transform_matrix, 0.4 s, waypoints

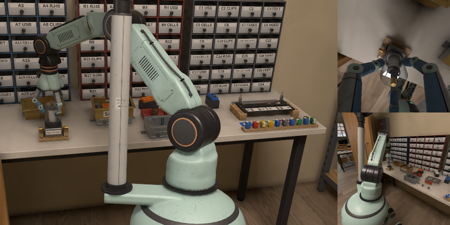R 315 506 110, -1 0 -100, 21 -98 0, 48, tips 0 -32 146, 29 14 146, -27 17 146. Base. Camera -1046 99 740, 91 -2 -41, 0 -100 6
matrix: 0.978 0.208 -0.006 0.315 0.208 -0.978 0.002 0.506 -0.006 -0.003 -1.000 0.110; gripper: 0.048; thumb: 0.000 -0.032 0.146; index: 0.029 0.014 0.146; middle: -0.027 0.017 0.146
base: 0.000 0.000 0.000

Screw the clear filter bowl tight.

matrix: 0.960 -0.280 -0.005 0.315 -0.280 -0.960 -0.003 0.505 -0.004 0.005 -1.000 0.110; gripper: 0.033; thumb: 0.000 -0.007 0.135; index: -0.007 0.004 0.128; middle: 0.000 -0.006 0.129
